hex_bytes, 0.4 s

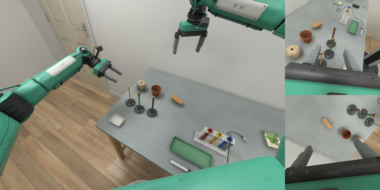R 215 262 548, 0 100 0, -99 0 -17, 110. L -142 411 531, 84 50 -22, -26 -1 -97, 60. Camera 1474, 0 73 69, 100 0 0

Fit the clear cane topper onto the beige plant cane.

done
